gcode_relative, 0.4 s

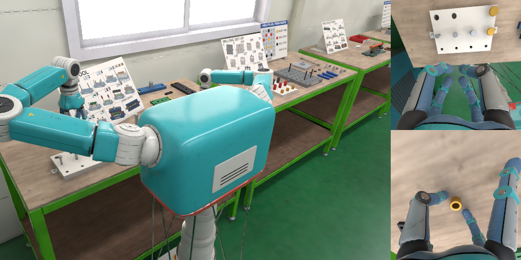R 462 -413 17, -1 0 -100, 91 42 0, 38, tips 0 -25 123, 92 0 112, 0 26 123, -94 0 111. L 401 291 215, 1 0 -100, 65 -76 0, 19, tips 0 16 123, 16 0 123, 0 -16 123, -16 0 123. Base. Camera -568 603 801, 62 -58 -53, -65 -75 7

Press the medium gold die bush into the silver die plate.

T1 G91 G1 X-0.4 Y-0.1 Z-0.8 A0.0 B0.0 C0.0 S28.6
T1 M100 (thumb) 0.0 5.1 0.0
T1 M100 (middle) 0.0 -4.8 0.1
T2 G91 G1 X0.0 Y0.0 Z0.0 A0.0 B0.0 C0.0 S18.2
